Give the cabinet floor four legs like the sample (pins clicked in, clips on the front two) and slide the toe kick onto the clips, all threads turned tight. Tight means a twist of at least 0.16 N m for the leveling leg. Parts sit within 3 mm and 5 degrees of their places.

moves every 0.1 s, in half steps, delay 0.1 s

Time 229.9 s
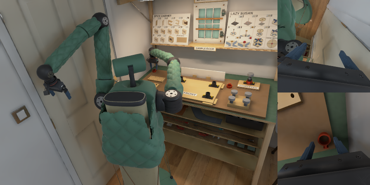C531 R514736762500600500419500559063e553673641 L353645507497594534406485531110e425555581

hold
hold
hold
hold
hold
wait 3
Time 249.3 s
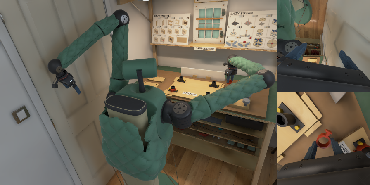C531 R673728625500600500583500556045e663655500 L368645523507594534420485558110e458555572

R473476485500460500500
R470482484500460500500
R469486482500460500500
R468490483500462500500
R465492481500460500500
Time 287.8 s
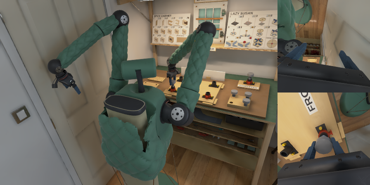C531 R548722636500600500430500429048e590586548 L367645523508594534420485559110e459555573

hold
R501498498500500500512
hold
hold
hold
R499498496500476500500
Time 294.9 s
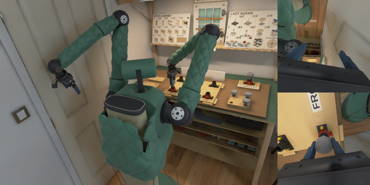C531 R547722636500600500439500421049e595590548 L367646523508594534420485558110e459555573

hold
hold
R501498498500500500500
hold
hold
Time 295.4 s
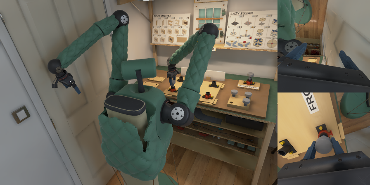C531 R548722636499600500434499425049e594589548 L367646523508594534420485559110e459555573

hold
hold
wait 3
R501496496500500500511
hold
hold
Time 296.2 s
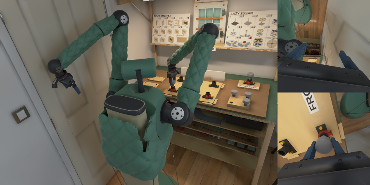C531 R548722636499600500434499425060e594589548 L367645523508594534420485559110e459555572

R499498498
R499498498500490500500
R501502498499452498500
R501504498502414499500
R501502498502396499500
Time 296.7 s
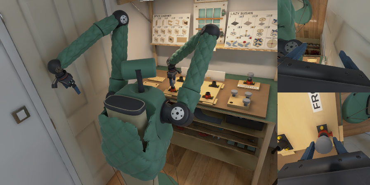C531 R547722636500600500460500408060e600593548 L367646523508594534420486559110e459555572

R501500498500390500500
R501498496500390500500
R499496496500390500500
R499496496500392500500
R499496498500392500500e546558507
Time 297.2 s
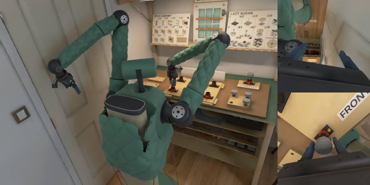C531 R548722636500600500554500416060e616607548 L367645523508594534420485559110e458555572

R499498498500390500500
R499498498500390500500
R501498498501390502500e537556505
R501496498501390502500
R499496498500392500500
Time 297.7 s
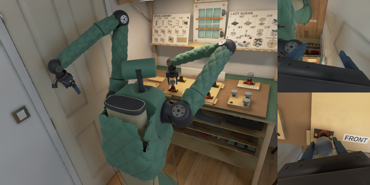C531 R548722636500600500600500498060e625620549 L367645523508594534420485559110e458555572

R499498496500390500500e525550507
R499498498500390500500
R499498498500392500500
R499498498500392500500e519544507
R499496498500388500500
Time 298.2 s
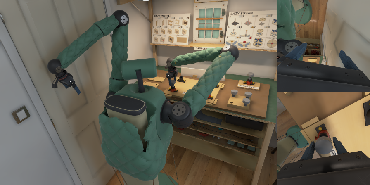C531 R548722636500600500557500582060e631631549 L367645523508594534420485559110e458555572

R499496496500390500500e516540505
R501498496500390500500
R499498498501392502500e514538504
R499498498500392500500
R499496498500390500500
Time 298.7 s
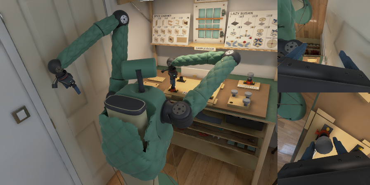C531 R548722636500600500463500593060e635640550 L367645523508594534420485559110e458555572

R499496498500402500500e508532506
R501498498500440500500
R499496498500476500500
R499496498500496500500
hold
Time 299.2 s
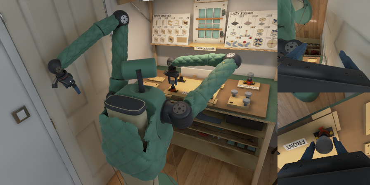C531 R548722636500600500425500566060e637644550 L367645523508594534420485559110e458555572

R499498498
R499498498500500500460
R499498498500500500460
R499498496500500500460
R499498496500500500460
R499498496500500500490
R499498498500500500490
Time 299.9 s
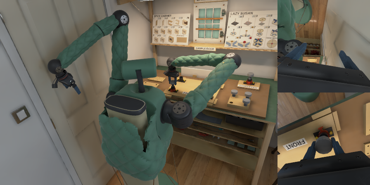C531 R548722636500600500425500566049e636644550 L367645523508594534420485559110e458555572

R499498498500504500490
R499500498500518500500
R499502498500538500500
R499504498500566500500e494488502
R499504498500592500500
R499504498500604500500
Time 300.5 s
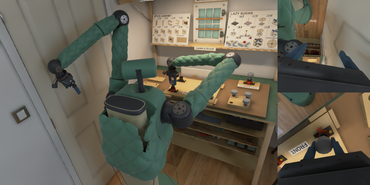C531 R548722636500600500445500583049e636642550 L367645523508594534420485558110e458555572

R499504498500608500500e488476502
R499504498500606500500
R499504498500606500500
R499504498500604500500e484472503
R499504498500606500500
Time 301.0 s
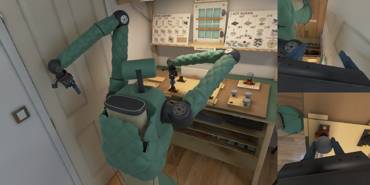C531 R548722636500600500534500594049e633635549 L367646523508594534420485558110e459555573

R499504498499606498500
R499504498499606498500e478468505
R499504498500608500500
R499504498499608498500e474462504
R499504498499608498500
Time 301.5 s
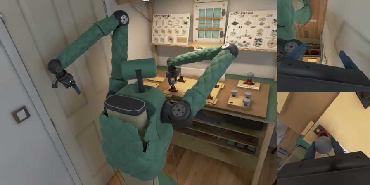C531 R548722636500600500598500520049e627623549 L367645523508594534420485558110e459555573

R499504498500606500500e470462505
R501504498500608500500
R501504498499600498500
R501504498500578500500
R501504498500552500500
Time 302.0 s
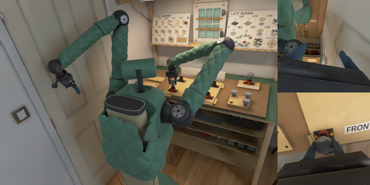C531 R547723636500600500580500440049e621613548 L367645523508594534420485558110e459555573

R501504498500542500500e481484506
R501504498500540500500
R501504498500542500500
R501504498500538500500
R501504498500524500500
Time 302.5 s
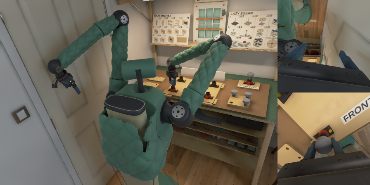C531 R547723636500600500548500412049e615607548 L367646523508594534420485558110e459555573

hold
R501502498500504500500
hold
R501498498500500500500
hold
hold
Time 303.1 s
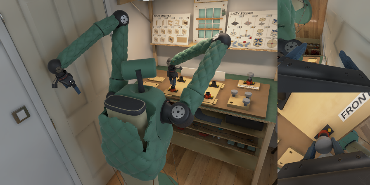C531 R547723636500600500542500409049e615607548 L367645523508594534420485559110e459555573

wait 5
R499496498500500500512
hold
hold
hold
hold
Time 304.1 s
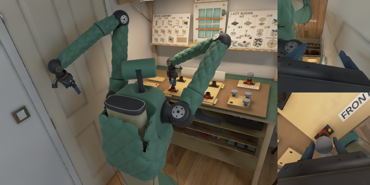C531 R547722636500600500542500409061e615607548 L367645523508594534420485559110e458555572

R501482496500502500500
R503462495500502500504
R514442491500494500500
R531432484500482500500
R553446473500472500500
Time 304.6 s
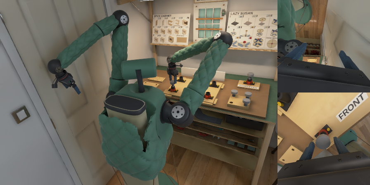C531 R550713635500600500546500411065e617604542 L367646523508594534420485559110e458555572

R572470461500464500500
R583494456500462500500
R586502459500462500500e563532441
R583504458500460500500e559532440
R583504458500460500500e558534438
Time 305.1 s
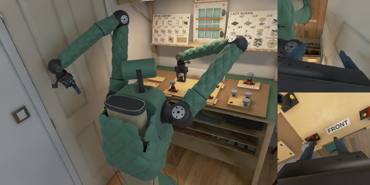C531 R568710626500600500570500429065e630608529 L367645523507594534420485558110e458555572

R585502457500460500500
R583504458499462498500
R583504456499462498500
R583504458500462500500e547540433
R585504457500460500500e542540433
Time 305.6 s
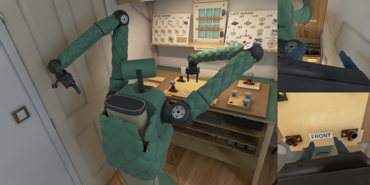C531 R590711615500600500591500458065e645617511 L367645523507594534420485559110e458555572

R583504458500460500500e538538434
R583504458499460498500e534540435
R580502461499462498500e531540438
R579504459500462500500e529540437
R581504458500462500500e527540437
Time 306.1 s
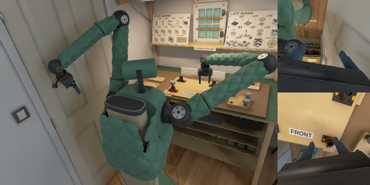C531 R612713604500600500600500492065e655627492 L368645523507594534420485558110e458555573

R583504458499460498500e523538439
R582502460499460498500e520538442
R582502460500460500500e520548444
R581502458500462500500e524566442
R581504458500462500500
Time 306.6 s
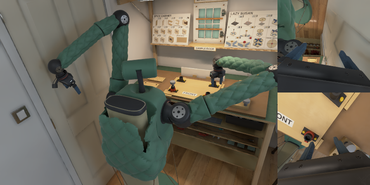C531 R637715593500600500595500530065e662641471 L367645523507594534420485558110e458555573

R581504458499462498500
R582504460499460498500
R578502461500462500500
R570508464500466500500e503524461
R558518470499472498500
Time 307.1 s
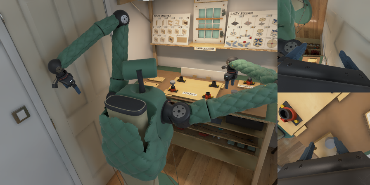C531 R656716583499600500582501558065e664649459 L368645523507594534420485559110e458555573

R538522480499484498500
R518522490
R505514496500498500500
hold
hold
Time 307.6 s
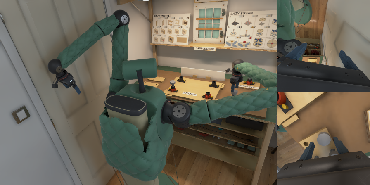C531 R664722580499600500575501566065e664653455 L368645523507594534420485559110e458555573

hold
hold
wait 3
R496496501
R494496502
hold
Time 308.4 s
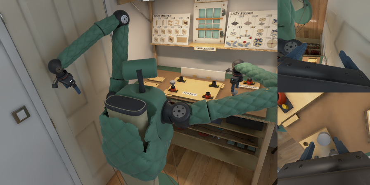C531 R664722580500600500575500566065e664653454 L368645523507594534420485558110e458555573

hold
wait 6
R498512499
R499530498
R499540498
R498536499e503508510
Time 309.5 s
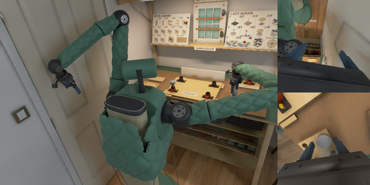C531 R664727580500600500575500566065e665655455 L368645523507594534420485558110e458555573

R498526499e502504506
R498516499e502504506
R496506499e502504506
hold
hold
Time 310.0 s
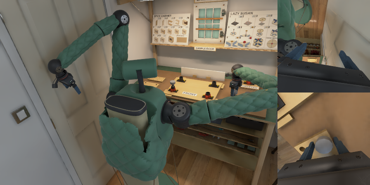C531 R663732580500600500575500566065e665656456 L367645523507594534420485558110e458555573

R498496501502500499460
R498496501502500499460
R498496499499500498460
R498496499499498498460
R498496499500498500490
R498496499500500500490
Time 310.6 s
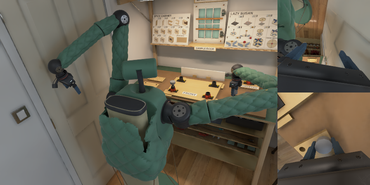C531 R664732580500600500575500567049e665656455 L368645523507594534420485558110e458555573

R498496499500502500490
hold
hold
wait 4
R496478499
R496460499
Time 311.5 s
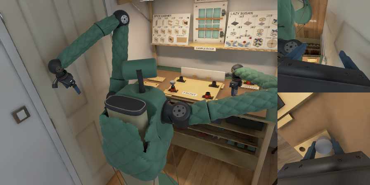C531 R664732580500600500575500566049e665656455 L368645523507594534420485558110e458555573

R498448499
R496448499500496500500
R484438503500486500500e496478507
R467430508500474500500e495472512
R441442514500464500500e496474522
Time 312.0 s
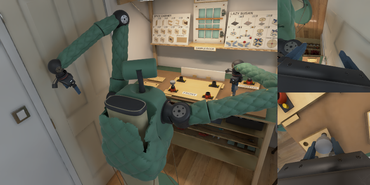C531 R662718580500600501570500571049e664651455 L368645523507594534420485558110e458555573

R417466517498462501500e499480530
R406484520500462500500e499484538
R402490522500460500500e498482542
R404492521500460500500e499484544
R406490520500462500500e498482547
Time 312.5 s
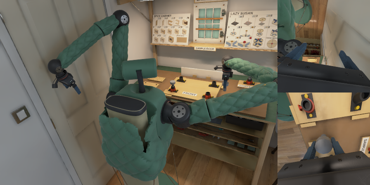C531 R643712585500600500545500589049e663647461 L367645523507594534420485558110e458555573

R406492520500462500500e497482551
R408494520500464500500e496484554
R416500519500470500500e497488551
R433508514501476502500e496494543
R459512508
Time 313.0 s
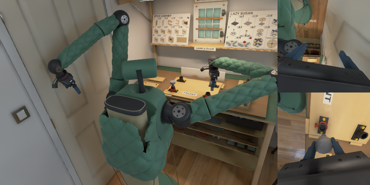C531 R620712590501600500514500599049e662642473 L367645523507594534420485559110e458555573

R478514503
R492508500500500500500
R496502499
hold
hold
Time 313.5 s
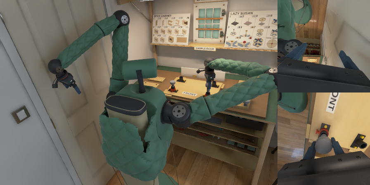C531 R614715591500600500508500600049e662642476 L368645523507594534420485558110e459555573

hold
hold
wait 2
R498504499
R498510499
R498514499
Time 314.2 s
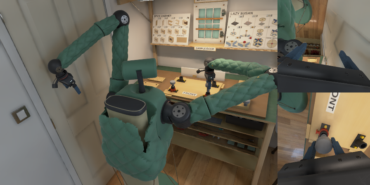C531 R614715591500600500508500600049e662642477 L368645523507594534420485558110e458555573

R498514499
R496512499
R496508499
hold
R498500501
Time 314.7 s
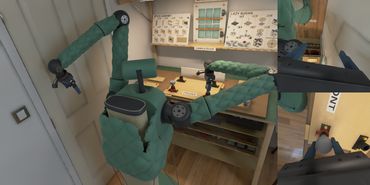C531 R614719591500600500508500600049e663644477 L368645523507594534420485558110e458555573

hold
hold
R498500499499516498500
R498502499500536500500e499496504
R498502499500566500500
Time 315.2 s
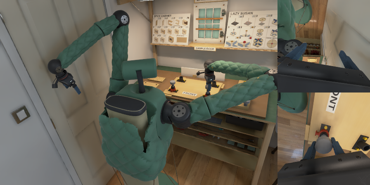C531 R614719591500600500512500599049e663644477 L367645523507594534420485558110e458555573

R498502499499592498500e496486507
R498502499500606500500
R498502499500610500500e494484508
R498502501500610500500
R498502499500610500500e492482509
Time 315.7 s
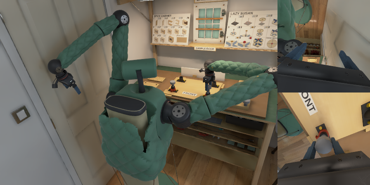C531 R614719591500600501578500563049e662641477 L367645523507594534420485558110e458555573

R498502499500610500500
R498502499500610500500e492482509
R498502499500608500500
R498502499500610500500e492480509
R498502499500608500500
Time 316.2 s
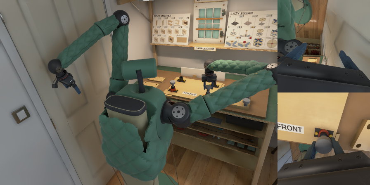C531 R614719591500600500596500472049e660636478 L368645523507594534420485558110e459555573

R498502499500608500500e492480509
R498502499500610500500
R498502499500610500500e490478509
R498502499501608502500e498498507
R498502499501608502500e505514503
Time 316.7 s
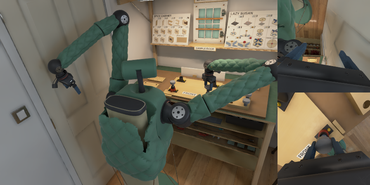C531 R614720591500600500523500403049e658630479 L368645523507594534420485558110e459555573

R498502499501610502500
R498502499500608500500
R498502499500608500500e492482509
R498502499500602500500
R498502499500566500500
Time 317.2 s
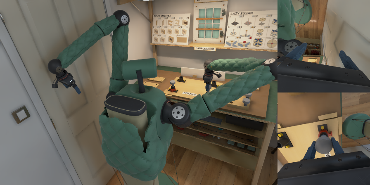C531 R614720591500600500441500419049e657629479 L368645523507594534420485558110e459555573

R498502499500530500500
hold
hold
R498496499
hold
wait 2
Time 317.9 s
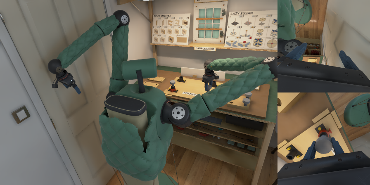C531 R614720592500600500420500440049e656627479 L368645523507594534420485558110e459555573

R498498499500500500511
hold
hold
hold
R496496499500496500500
R496498501502462499500
